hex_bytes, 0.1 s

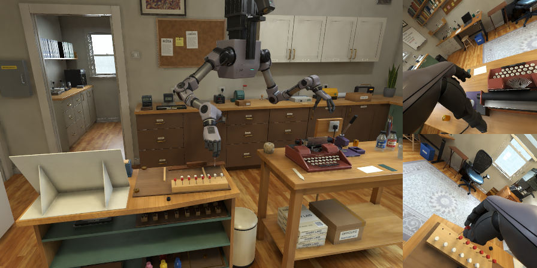R 65 449 1097, 0 100 -1, 17 -1 -98, 3, tips 15 38 124, 21 58 125, 5 53 125, -12 41 58, -27 39 53. L 849 353 1668, 0 100 0, -64 0 76, 96, tips 15 12 123, 26 -105 124, 5 -106 125, -16 -106 122, -40 -102 103. Base. Camera 1478, 0 30 95, 100 1 0

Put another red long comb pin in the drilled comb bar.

800800800800800800FFF800800800800800800800800800800800800800800800800800800800800800000800800800800800800800800800800800800800800800800800800
